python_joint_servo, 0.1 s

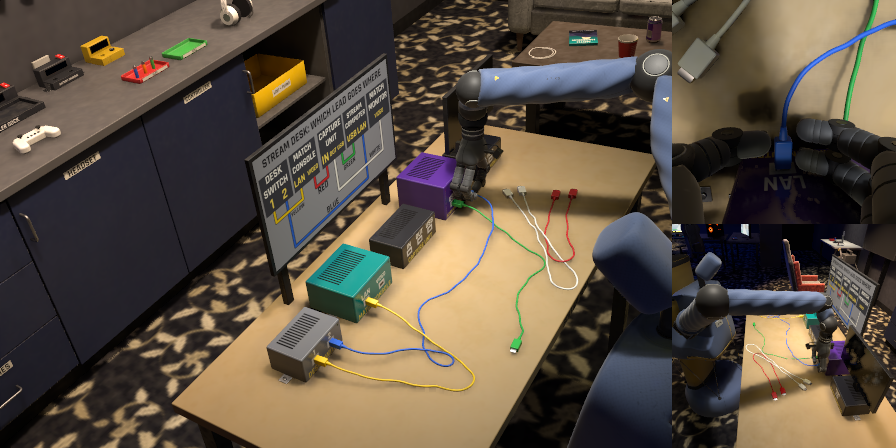R joints 134 33 -134 86 -74 42 29, 836 -317 834, -4 9 -100, -27 96 10, 22, tips 0 -23 158, 15 20 160, -15 22 160. Torso joints 302. Base. Camera -437 959 2022, 69 -44 -57, -61 -78 -13
arm.servo_j([2.346, 0.573, -2.338, 1.494, -1.297, 0.734, 0.500])
arm.gripper.move(0.022)
arm.move_thumb(0.000, -0.023, 0.158)
arm.move_index(0.015, 0.020, 0.160)
arm.move_middle(-0.015, 0.022, 0.160)
torso.move(0.302)
base.move(0.000, 0.000, 0.000)

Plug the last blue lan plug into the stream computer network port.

arm.servo_j([2.345, 0.572, -2.338, 1.493, -1.298, 0.735, 0.500])
arm.gripper.move(0.024)
arm.move_thumb(0.000, -0.024, 0.159)
arm.move_index(0.015, 0.023, 0.160)
arm.move_middle(-0.015, 0.024, 0.160)
